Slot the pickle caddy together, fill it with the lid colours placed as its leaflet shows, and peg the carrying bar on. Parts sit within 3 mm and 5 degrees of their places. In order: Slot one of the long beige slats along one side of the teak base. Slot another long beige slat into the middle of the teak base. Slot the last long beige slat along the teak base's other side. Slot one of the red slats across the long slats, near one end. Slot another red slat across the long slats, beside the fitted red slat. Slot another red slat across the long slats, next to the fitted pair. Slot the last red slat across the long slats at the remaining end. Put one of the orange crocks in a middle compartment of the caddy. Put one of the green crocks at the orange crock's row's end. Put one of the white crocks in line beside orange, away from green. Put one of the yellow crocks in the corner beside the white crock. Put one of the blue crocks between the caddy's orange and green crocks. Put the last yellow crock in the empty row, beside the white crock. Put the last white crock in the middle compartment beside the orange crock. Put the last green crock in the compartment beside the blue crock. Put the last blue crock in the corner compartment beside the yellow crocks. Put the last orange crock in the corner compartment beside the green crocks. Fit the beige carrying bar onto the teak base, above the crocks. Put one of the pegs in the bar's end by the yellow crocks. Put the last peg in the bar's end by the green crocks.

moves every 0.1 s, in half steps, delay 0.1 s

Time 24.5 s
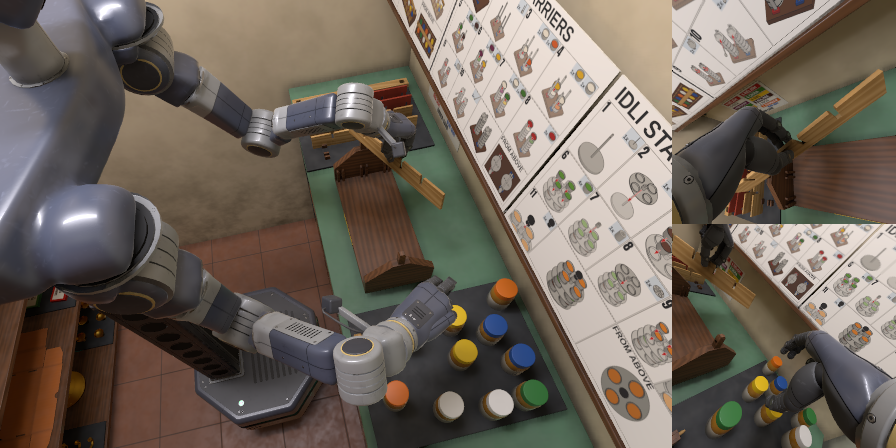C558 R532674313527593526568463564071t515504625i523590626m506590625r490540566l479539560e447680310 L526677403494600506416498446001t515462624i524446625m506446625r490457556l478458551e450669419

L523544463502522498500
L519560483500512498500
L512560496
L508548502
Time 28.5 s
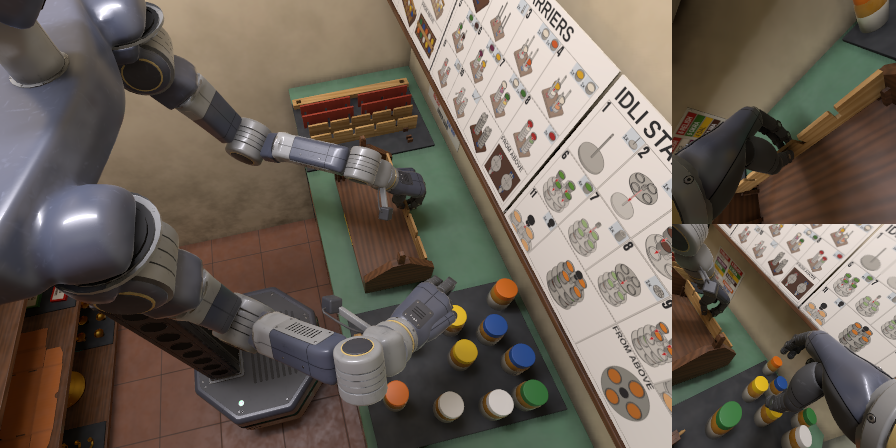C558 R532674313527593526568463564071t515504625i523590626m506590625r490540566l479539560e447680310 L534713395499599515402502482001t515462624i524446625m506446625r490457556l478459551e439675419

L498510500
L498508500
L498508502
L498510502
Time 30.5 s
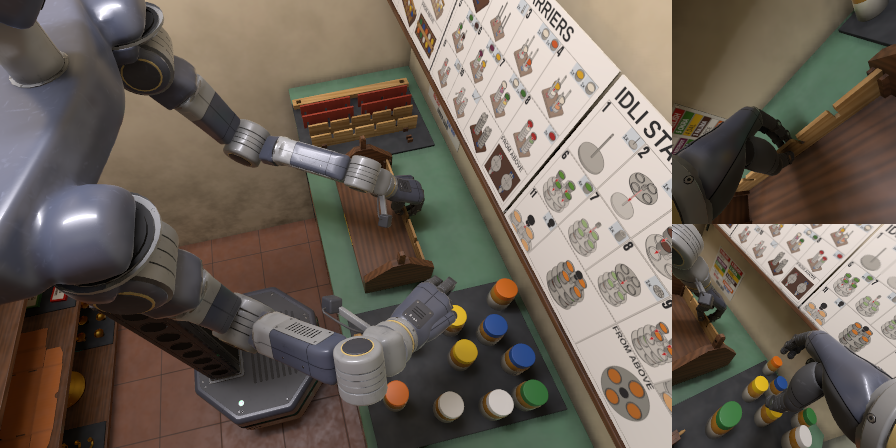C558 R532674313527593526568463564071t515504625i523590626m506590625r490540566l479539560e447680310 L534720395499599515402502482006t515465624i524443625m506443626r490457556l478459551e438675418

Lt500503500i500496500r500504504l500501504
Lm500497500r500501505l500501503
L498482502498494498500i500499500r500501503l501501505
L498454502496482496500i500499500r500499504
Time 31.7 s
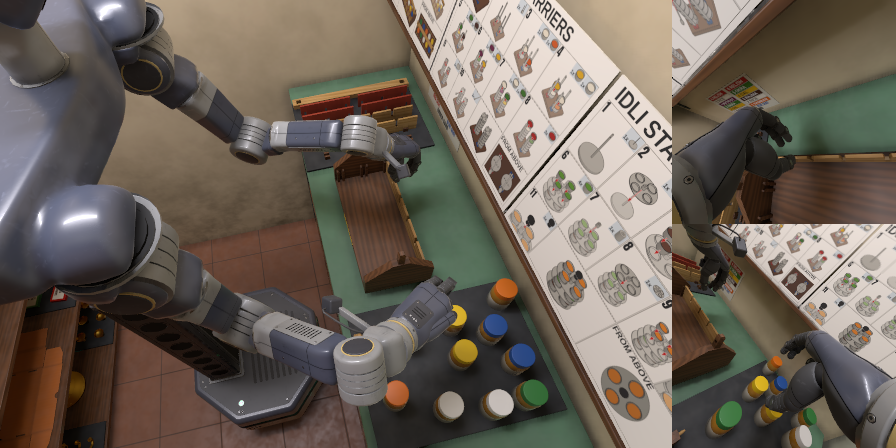C558 R532674313527593526568463564071t515504625i523590626m506590625r490540566l479539560e447680310 L531693407504600501422504438019t515470624i524436625m506436625r490460566l479461559e441674419

L473474575482466495500
L473476575484466495500
L473482575486466495500
L473488575488466496500
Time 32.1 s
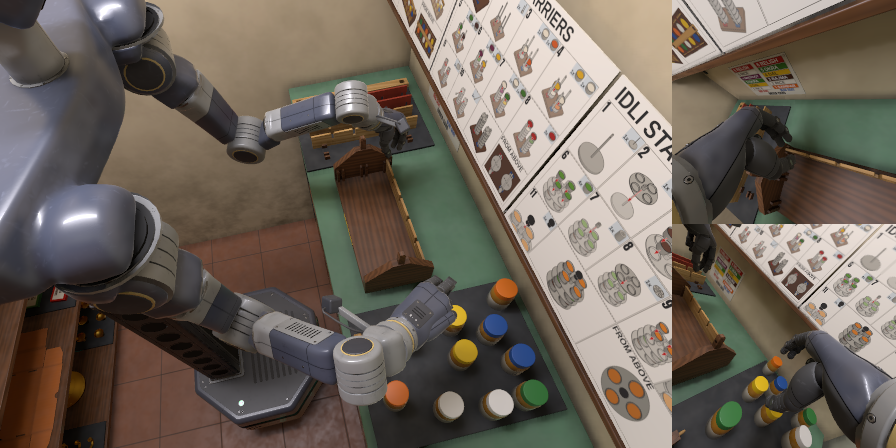C558 R532674313527593526568463564071t515504625i523590626m506590625r490540566l479539560e447680310 L526688423508599490441497419019t515470624i524436625m506436625r490460566l479461559e438675420

L473494575492464496500
L473502575494462496500
L473512573498462498500
L473522571500464498500
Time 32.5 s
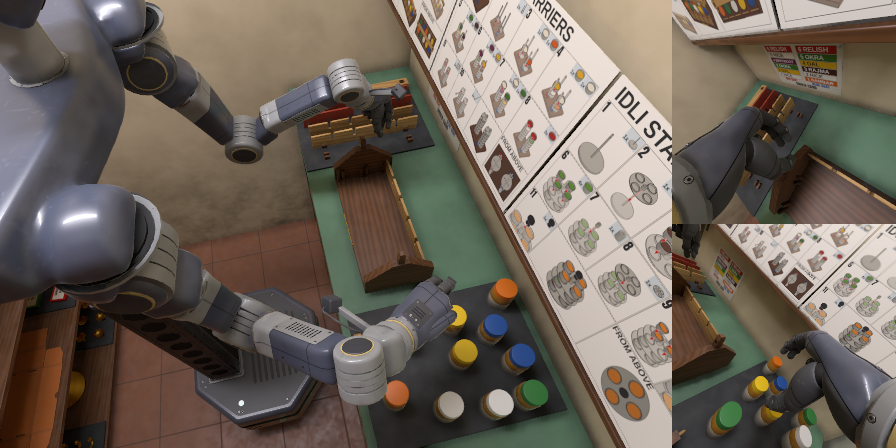C558 R532674313527593526568463564071t515504625i523590626m506590625r490540566l479539560e447680310 L520687439515598487465493407019t515470624i524436625m506436625r490460566l479461559e435676421

L473528571504464498500
L473532569506462498500e490502508
L475534567506462498500
L475538567506462498500
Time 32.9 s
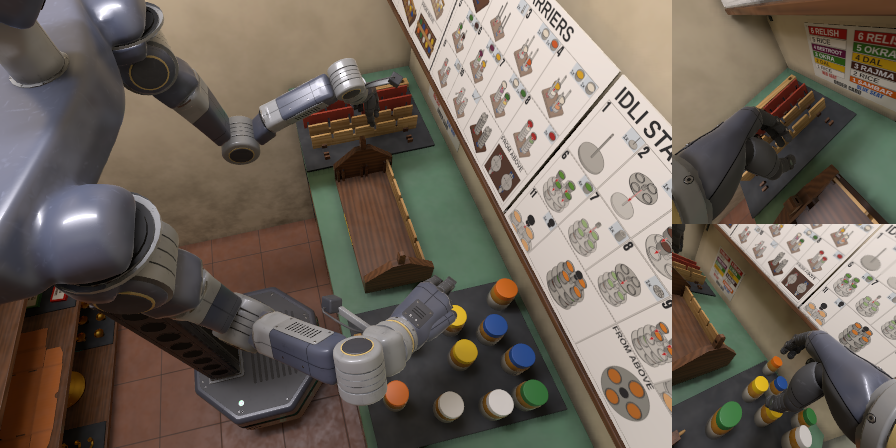C558 R532674313527593526568463564071t515504625i523590626m506590625r490540566l479539560e447680310 L515694455519598494493495400019t515470624i524436625m506436625r490460566l479461559e433677422

L477548565506466500500
L480562561506470500500
L486566550504478498500
L493562534502488498500
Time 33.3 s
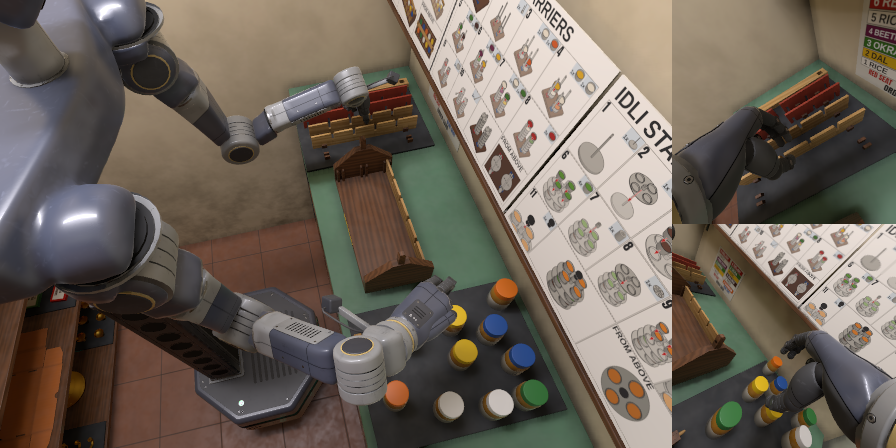C558 R532674313527593526568463564071t515504625i523590626m506590625r490540566l479539560e447680310 L511706470520598503518499402019t515470624i524436625m506436625r490460566l479461559e431677423

L495544516
L496518506
L498502500
hold
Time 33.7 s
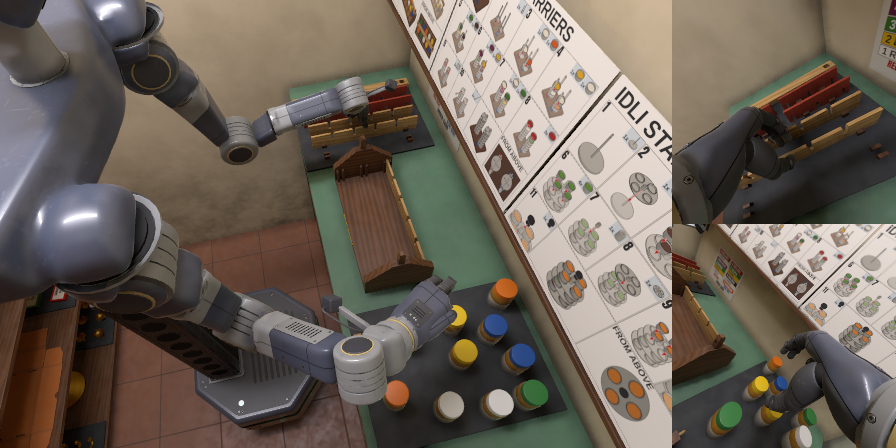C558 R532674313527593526568463564071t515504625i523590626m506590625r490540566l479539560e447680310 L511714473520598504521499402019t515470624i524436625m506436625r490460566l479461559e430677423

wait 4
L498498498
hold
hold
hold
L498510500
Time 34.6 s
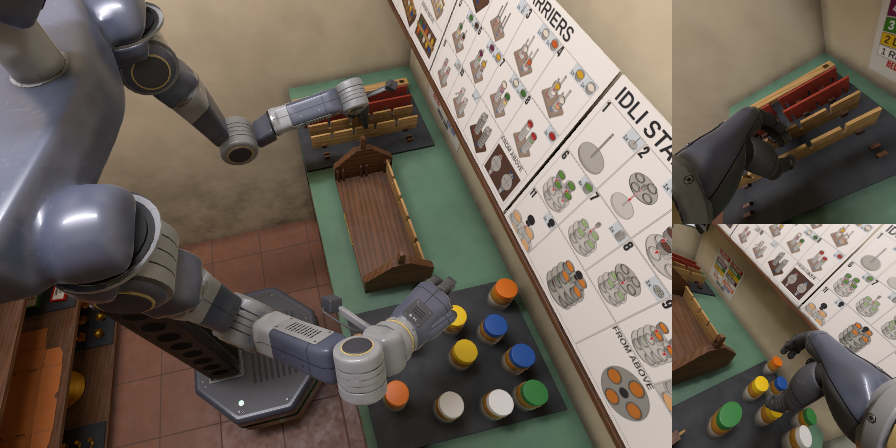C558 R532674313527593526568463564071t515504625i523590626m506590625r490540566l479539560e447680310 L511714473520598504521500402019t515470624i524436625m506436625r490460566l479461559e430677423

L498520500i500499500
L498526500502500500500t501496499i500501499m500502499
L498528500t500498500i500503500m500503500
L498522498t500497501m500504501
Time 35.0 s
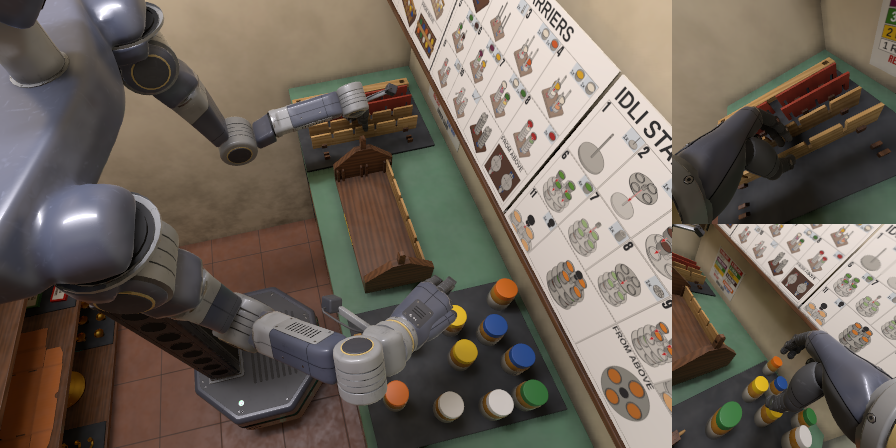C558 R532674313527593526568463564071t515504625i523590626m506590625r490540566l479539560e447680310 L511718473520598504521500402018t515469624i524436625m506436625r490460566l479461559e430677422

L498514498t500498501i500503501m500504501
L498508500t500496500i500504500m500505500
L498506500t500495500i500505500m500506500
Lt500495500i500505500m500506500
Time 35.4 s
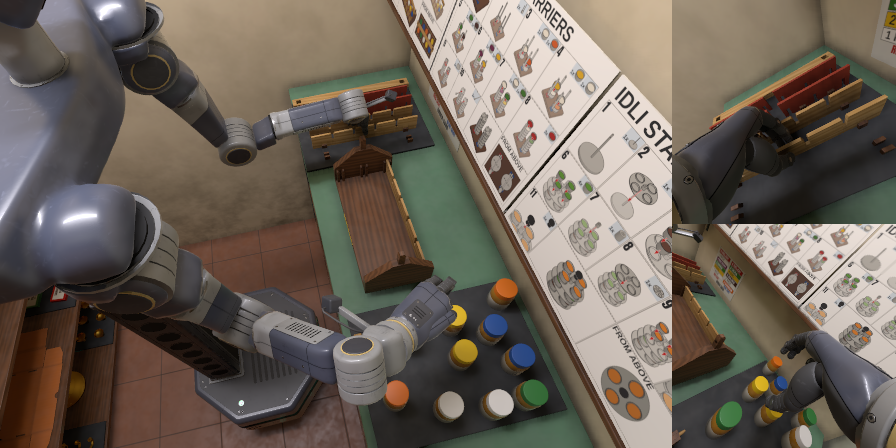C558 R532674313527593526568463564071t515504625i523590626m506590625r490540566l479539560e447680310 L511722473520598505521500402010t515466625i524440625m506442626r490460566l479461559e430677422

Lt500496500i500505500m500506500
Lt500500499i500505500m500501499
Lt500497499i500502500m500503499
L498494500t501490497i499502498m499505497r500500499l500500499
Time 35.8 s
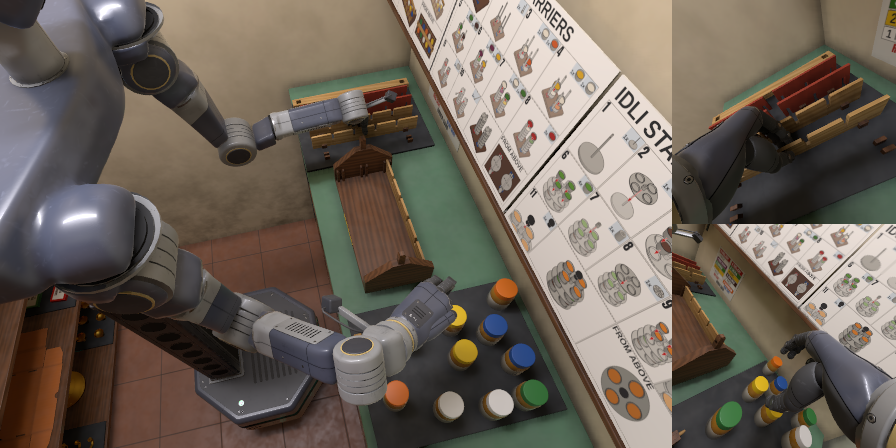C558 R532674313527593526568463564071t515504625i523590626m506590625r490540566l479539560e447680310 L511722473520598505521500402004t515464625i524446626m507446626r490460566l479461559e430677422

L498470500t501485496i499504498m499507497r500500497l500500497
L498442500t501483494i498506497m499508496l501500497
L496418496498504498500m500509496r500500497
L490406492496510498500r500500497l501499498
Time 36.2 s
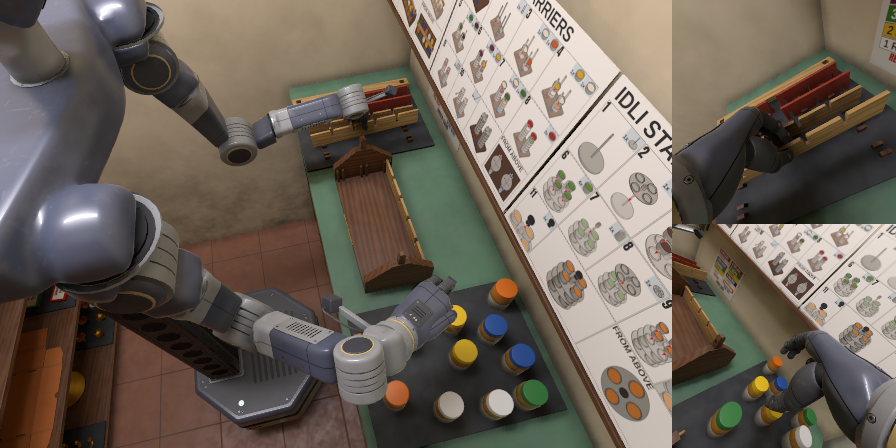C558 R532674313527593526568463564071t515504625i523590626m506590625r490540566l479539560e447680310 L511716473520598505521500402001t515462624i524445625m506446626r490460563l479461557e430677422

L483404485492518496500t501486495l500500498
L477408477488526492500r500500497l500500498
L475420471488532492500l500500498e484504505
L479430465490534494500r500499497l500499498
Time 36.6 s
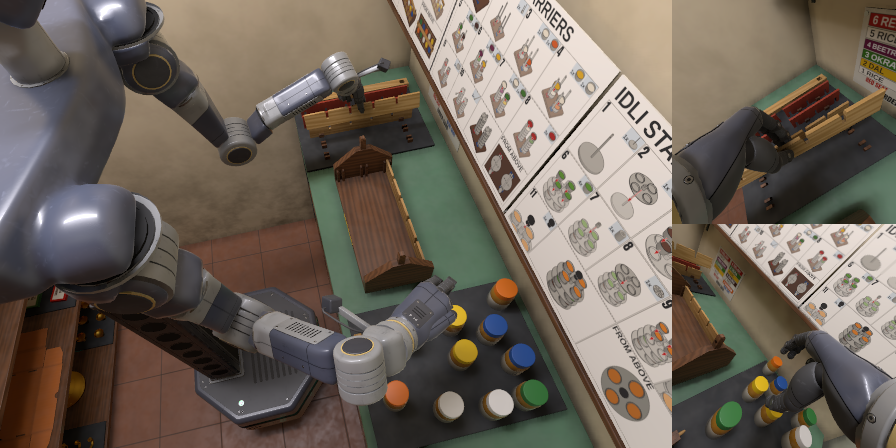C558 R532674313527593526568463564071t515504625i523590626m506590625r490540566l479539560e447680310 L508696469524597496507494400001t515462624i523445625m507446626r490460560l479460554e429678422

L486442455492534494500
L492452448494534494500
L498462440498534496500m498509495r499499499l500499498
L505470432500536498500
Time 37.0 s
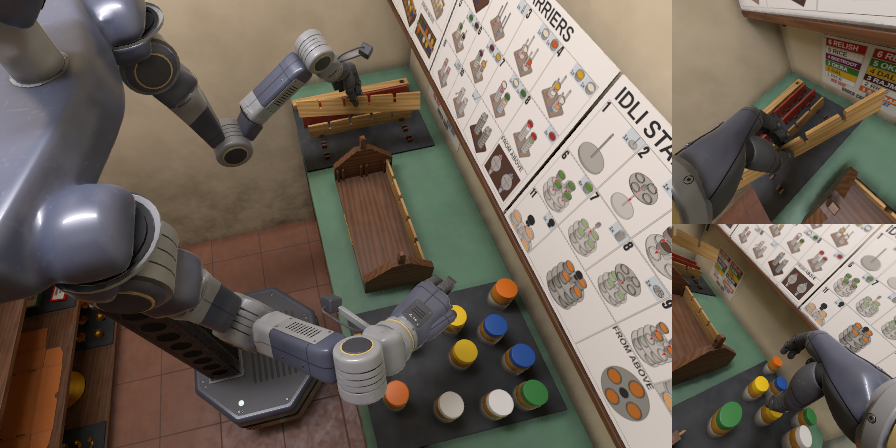C558 R532674313527593526568463564071t515504625i523590626m506590625r490540566l479539560e447680310 L505682460527595484481489402001t515462624i523445625m507446626r490459558l479459552e426678422

L509480424502536498500
L513488418504536498500r500499499
L515494415504536500500
L517496415504534500500
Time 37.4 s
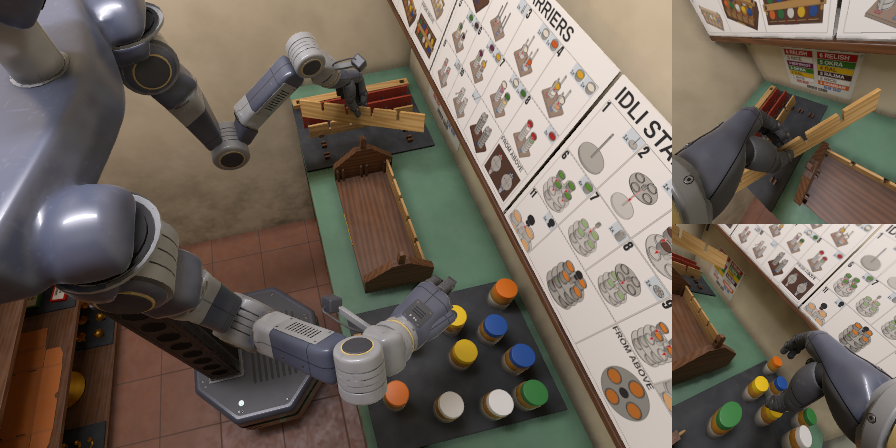C558 R532674313527593526568463564071t515504625i523590626m506590625r490540566l479539560e447680310 L507678443523595479455491411001t515462624i523445625m506446626r490458557l478459551e425679420

L517496415506534500500
L517496415506536498500
L517496415506536498500
L515496415506534500500
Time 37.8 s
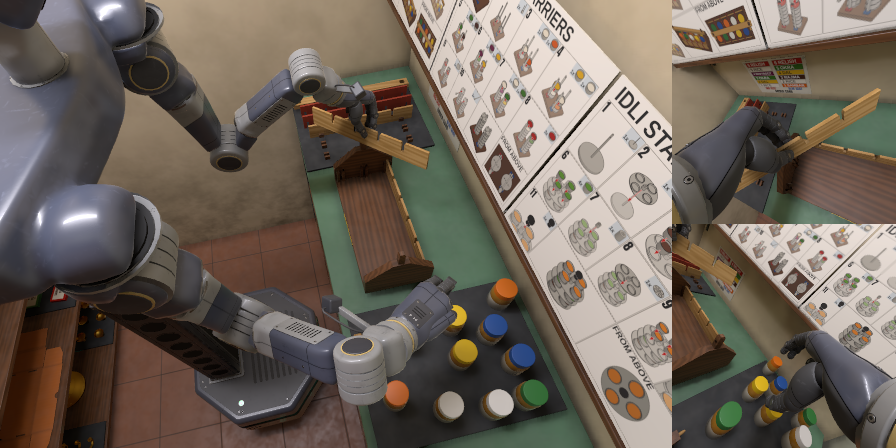C558 R532674313527593526568463564071t515504625i523590626m506590625r490540566l479539560e447680310 L511677424517596478433495426001t515462624i523445625m506446626r490458556l478459551e426679419

L517496415506534500500
L517498415504534498500e522492507
L515504421504534498500
L513516430504530500500
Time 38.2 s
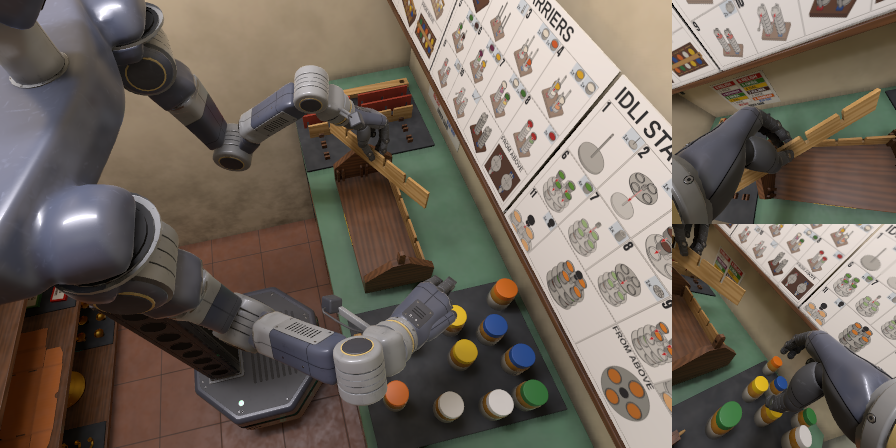C558 R532674313527593526568463564071t515504625i523590626m506590625r490540566l479539560e447680310 L515677405511597479416498446001t515462624i523445625m506446626r490458556l478459551e430678419

L508538450504520500500
L503556472502512500500
L498560490
L496550500
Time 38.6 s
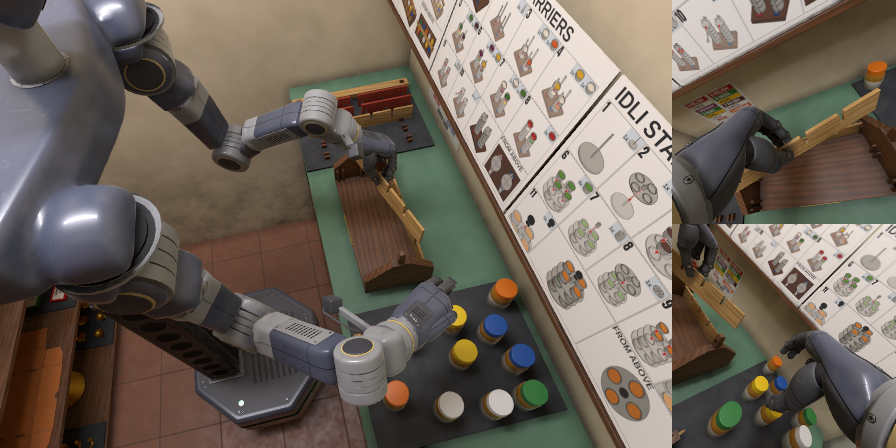C558 R532674313527593526568463564071t515504625i523590626m506590625r490540566l479539560e447680310 L517685393507598481408499461001t515462624i523445625m506446626r490458556l478459551e428679417

L496528502
hold
L498498500500500498500
L498498500t499486495m500508496r500499500
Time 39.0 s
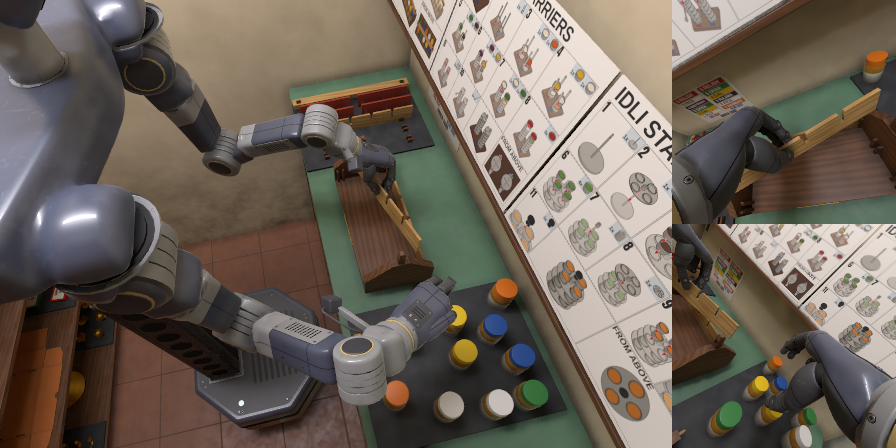C558 R532674313527593526568463564071t515504625i523590626m506590625r490540566l479539560e447680310 L517692393507598481408499461001t515462624i523445625m506446626r490458556l478459551e424680416

hold
hold
hold
L498512504504506496500
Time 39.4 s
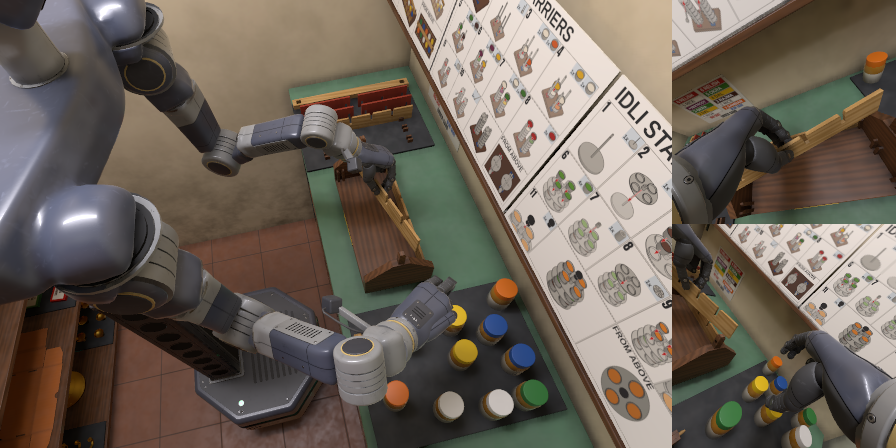C558 R532674313527593526568463564071t515504625i523590626m506590625r490540566l479539560e447680310 L517692393508598481408500461001t515462624i523445625m507446626r490457556l478459551e423680416

L498528506508514492500
L498540504
L498544502502504496500
L498540500500506498500
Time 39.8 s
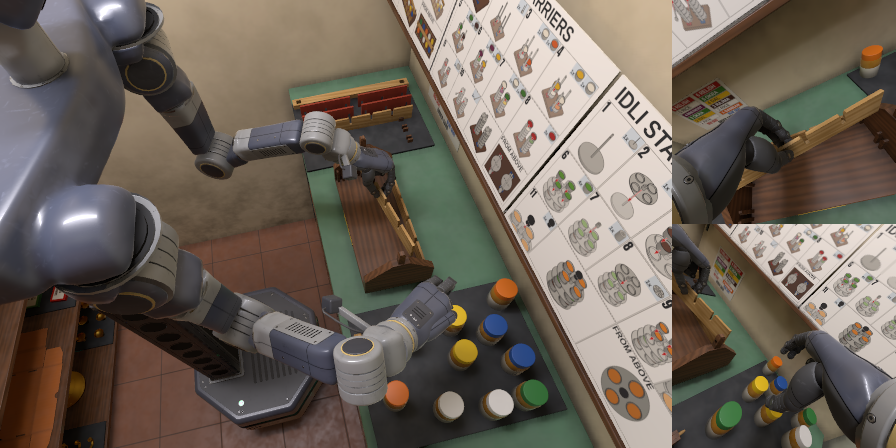C558 R532674313527593526568463564071t515504625i523590626m506590625r490540566l479539560e447680310 L517698394510598484406504467001t515462624i523445625m507446626r490457556l478459551e418681415

L498534500500512500500
L498524500500518500500
L498516502500522498500
L498510502500518498500
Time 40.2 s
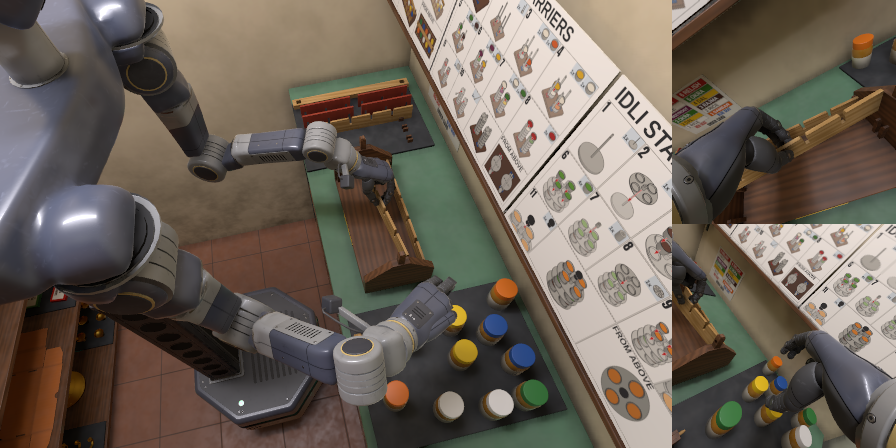C558 R532674313527593526568463564071t515504625i523590626m506590625r490540566l479539560e447680310 L517705394509598483403505475001t515462624i523445625m507446626r490457556l478459551e414681413

L498506500498512500500
L498502500498506500500
hold
hold
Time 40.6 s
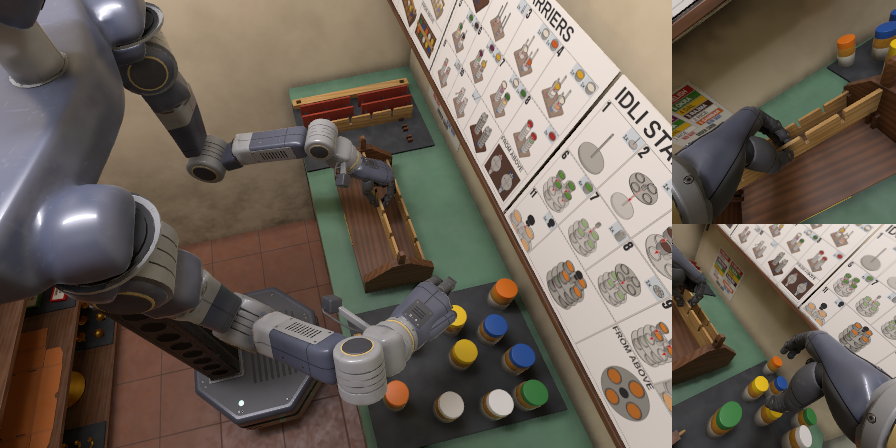C558 R532674313527593526568463564071t515504625i523590626m506590625r490540566l479539560e447680310 L517707394508598482401505485001t515462624i523445625m507446626r490457556l478459551e413681413

hold
L498502500502500500500
L498506500
L498510500
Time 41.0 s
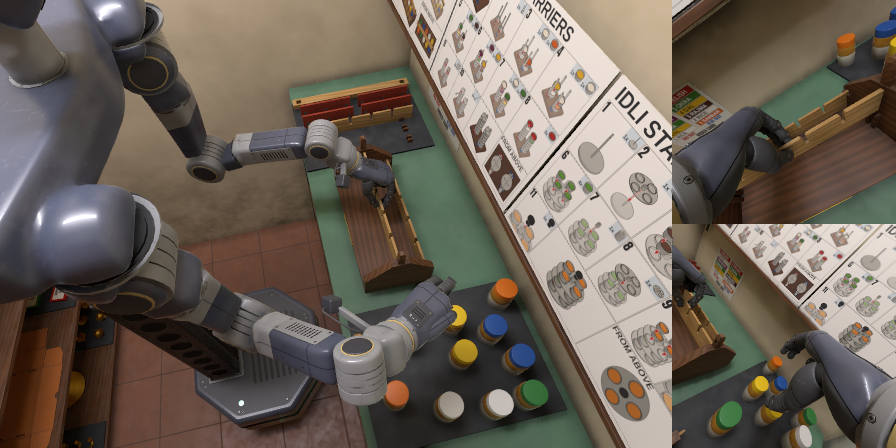C558 R532674313527593526568463564071t515504625i523590626m506590625r490540566l479539560e447680310 L517708394508598483401505485001t515462624i523445625m507446626r490457556l478459551e413682413

L496510502500498502500
L496510500
L498510500
L498510500
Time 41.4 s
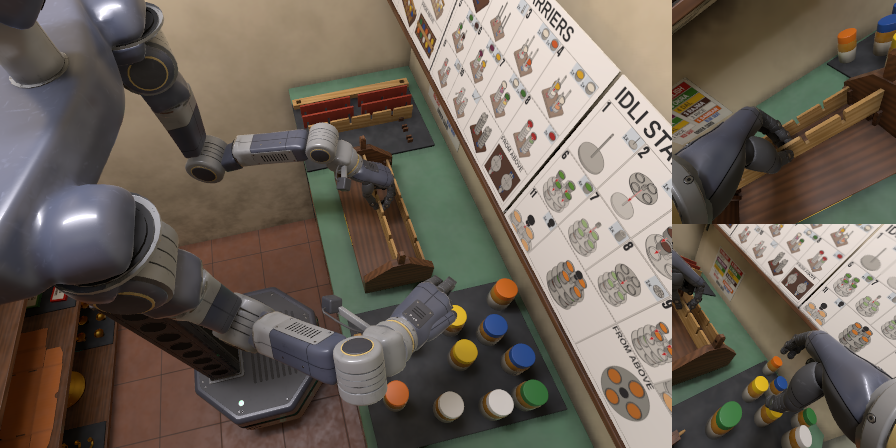C558 R532674313527593526568463564071t515504625i523590626m506590625r490540566l479539560e447680310 L517710394507598483401504485001t515462624i523445625m507446626r490457556l478459551e413682413

L498510502
L498510500
L498508500
L498508500
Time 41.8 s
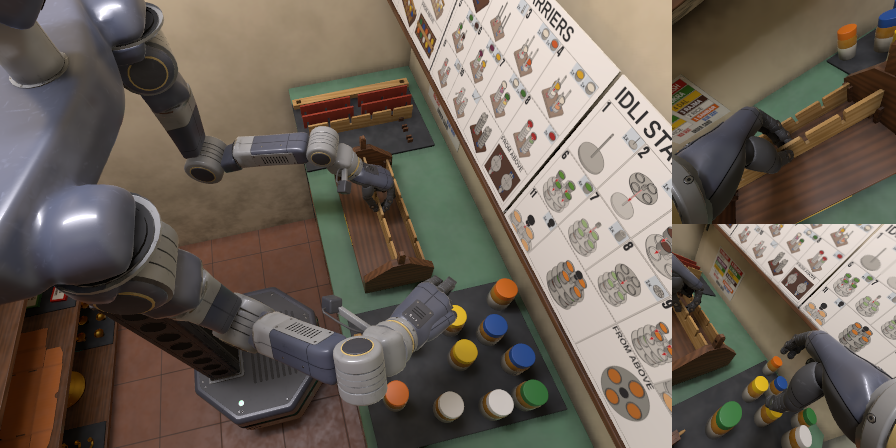C558 R532674313527593526568463564071t515504625i523590626m506590625r490540566l479539560e447680310 L517713394507598483401504485001t515462624i523445625m507446626r490457556l478459551e412682413

L498510500
L498510502
L498510502
L498508500
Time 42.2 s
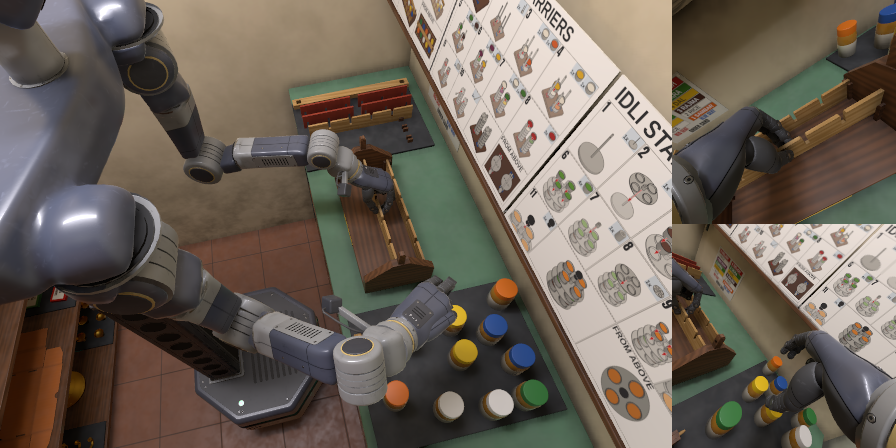C558 R532674313527593526568463564071t515504625i523590626m506590625r490540566l479539560e447680310 L517715394507598483401504485001t515462624i523445625m507446626r490457556l478459551e412682412

L498508500
L498510500
L498510500
L498510500
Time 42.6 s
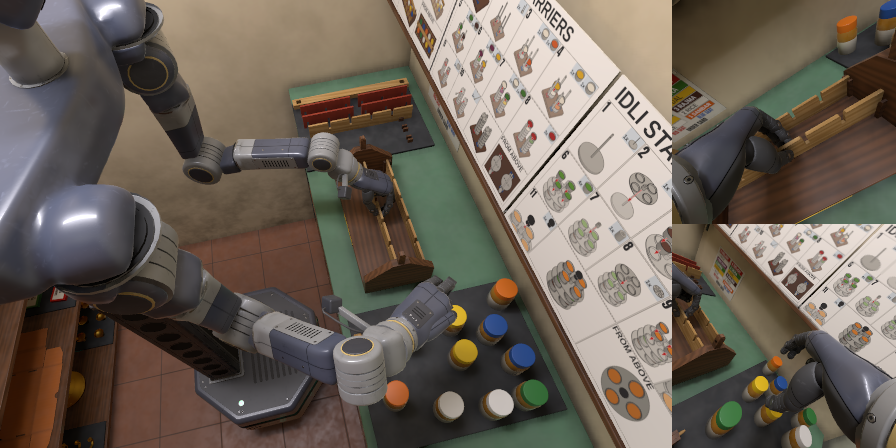C558 R532674313527593526568463564071t515504625i523590626m506590625r490540566l479539560e447680310 L517718394507598483401504485001t515462624i523445625m507446626r490457556l478459551e411682412

L498510500
L498508500
L498508500
hold
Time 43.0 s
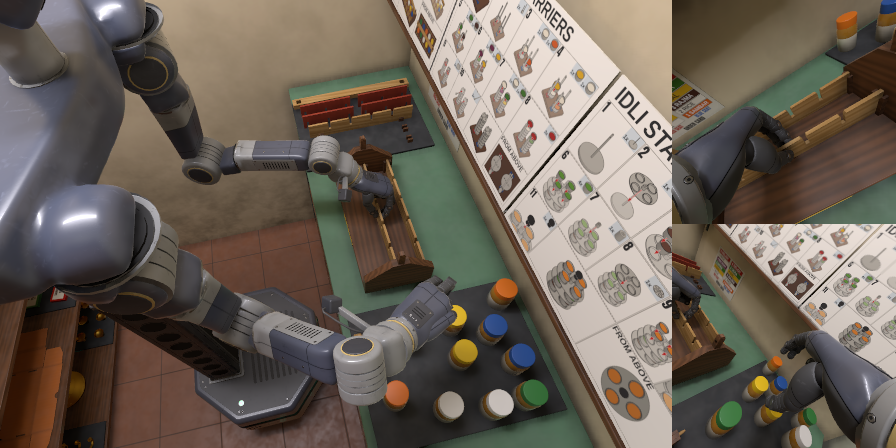C558 R532674313527593526568463564071t515504625i523590626m506590625r490540566l479539560e447680310 L517720394507598483401504485001t515462624i523445625m507446626r490457556l478459551e411682412

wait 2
Lt500490496i499505498m499506497
L496502500t500496499i500502499m500502499
Lt500501500i500499500m500499500
Lt500502500i500498500m500498500
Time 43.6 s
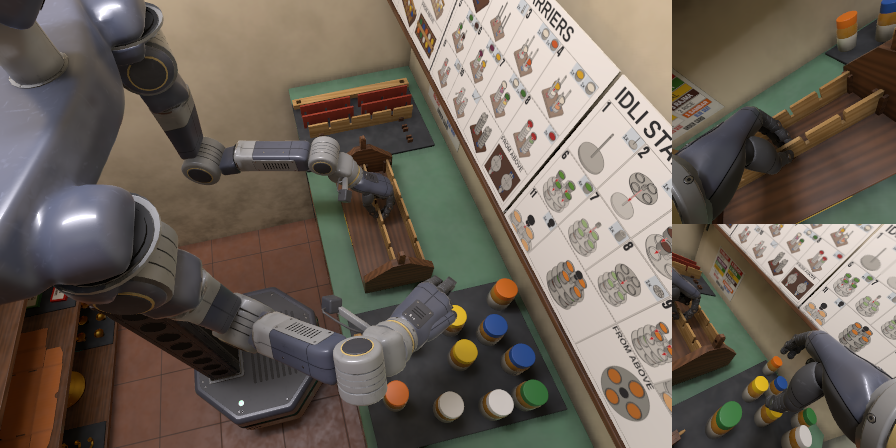C558 R532674313527593526568463564071t515504625i523590626m506590625r490540566l479539560e447680310 L517720394507598483401504485002t515462624i523445625m506446626r490457556l478459551e411682412

L498502500t500503500i500497500m500497500
Lt500504500i500496500m500496500
Lt500504500i500495500m500493500r500501502l500501504
Lr500502506l500501503
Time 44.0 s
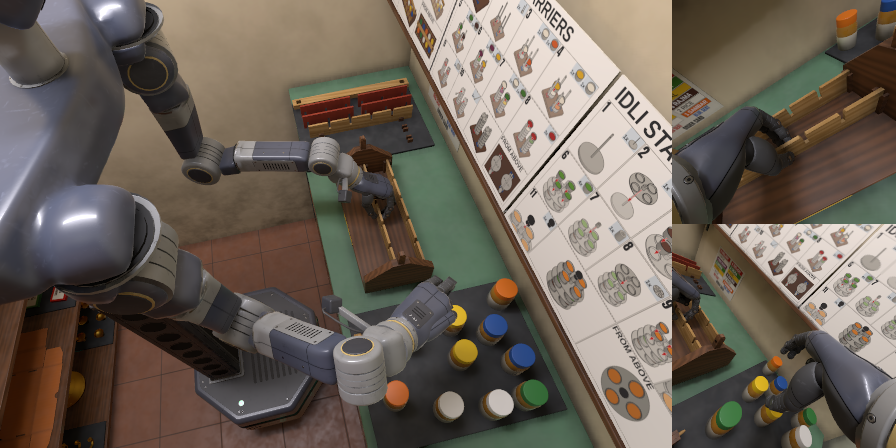C558 R532674313527593526568463564071t515504625i523590626m506590625r490540566l479539560e447680310 L517721394507598483401504485009t515466624i523442625m507443626r490457556l478459551e411682412

Lr500501504l501502505
Lm500500499l500500503
L498494502r500500502l500500503
L498472502500490498500l500500503
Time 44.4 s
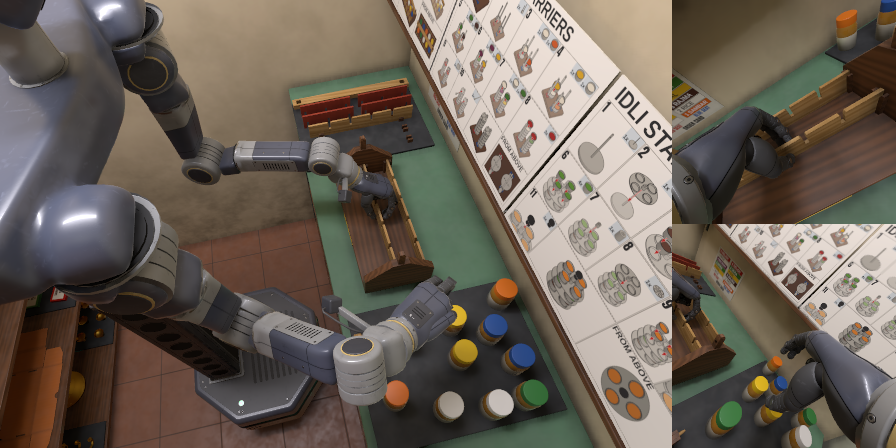C558 R532674313527593526568463564071t515504625i523590626m506590625r490540566l479539560e447680310 L517721394507598483401504485016t515468624i523438625m506437626r490459561l478460556e411682412

L498446502500478500500r500500502l500500502
L496428502498470500500r500500502
L496418506498466500500t500502500i500498500m500498500r500500502l501500501
L495424516496466502500
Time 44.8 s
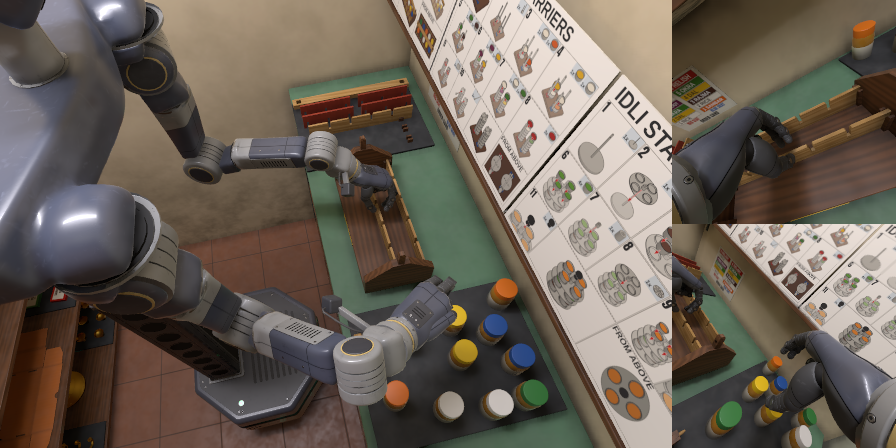C558 R532674313527593526568463564071t515504625i523590626m506590625r490540566l479539560e447680310 L517710394510598483405505471015t515468624i523438625m506438625r490459563l478460558e412682412

L497436530494466502500t500502500r500501501
L494448546492466502500r500501501l500501501
L492458558490466502500r500501501
L491466568488468504500
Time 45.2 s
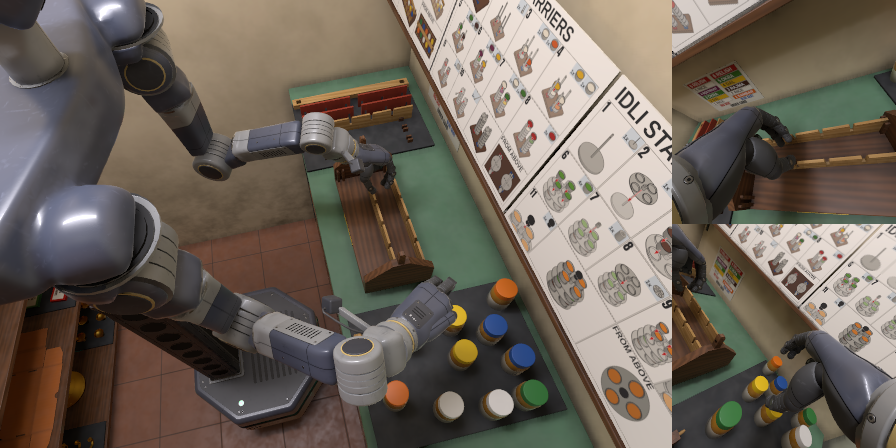C558 R532674313527593526568463564071t515504625i523590626m506590625r490540566l479539560e447680310 L517696401514597482416502447019t515471624i523436625m506436625r490460565l479461559e418681414

L491470572488468504500
L491474574488468502500
L491478576488466502500
L491482576490466504500
